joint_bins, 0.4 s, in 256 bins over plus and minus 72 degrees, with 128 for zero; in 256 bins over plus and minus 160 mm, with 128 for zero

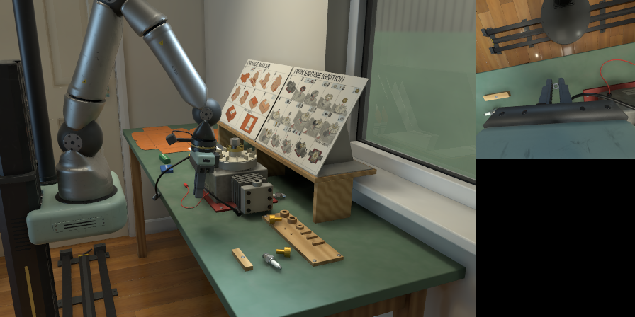R joints 23 14 0 136 -4 38 -14, 327 -131 107, -13 1 -99, 9 100 0, 12. Torso joints 488. Base. Camera 42 -1212 539, 33 90 -29, 94 -35 0

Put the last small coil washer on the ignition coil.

114 115 140 120 128 149 129 22 128 128 128 128
